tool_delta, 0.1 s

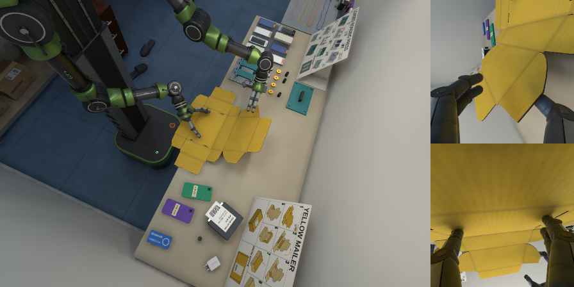R 11 1017 506, 75 63 -18, 27 -5 96, 126, tips 0 -77 145, 12 74 147, -12 73 147. L 250 900 529, -26 41 -87, 25 90 35, 66, tips 0 43 145, 12 -40 147, -12 -40 147. Base. Camera 1887, 7 93 36, 100 -8 0

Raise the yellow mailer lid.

R507498508498501501492t500505502i500499500m500500500 L532472492501499518497t500497500i500500500m500500500 B500500500
